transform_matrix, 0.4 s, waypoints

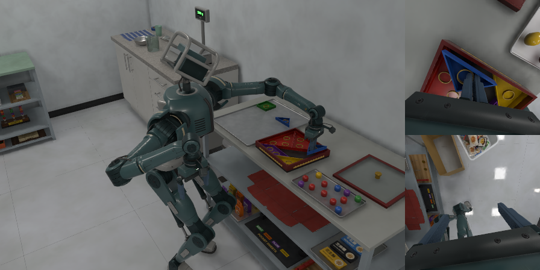R 298 -405 216, 0 -1 -100, -32 -95 1, 110. L 577 298 65, 0 0 -100, -26 -97 0, 4. Base. Camera 900 -1315 1118, -44 73 -52, 87 49 -5
right matrix: 0.947 -0.321 -0.002 0.298 -0.321 -0.947 -0.007 -0.405 0.000 0.007 -1.000 0.216; gripper: 0.110
left matrix: 0.966 -0.257 0.001 0.577 -0.257 -0.966 -0.001 0.298 0.001 0.000 -1.000 0.065; gripper: 0.004
base: 0.000 0.000 0.000

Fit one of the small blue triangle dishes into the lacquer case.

left matrix: 0.970 -0.245 0.003 0.580 -0.245 -0.970 0.000 0.298 0.003 -0.001 -1.000 0.063
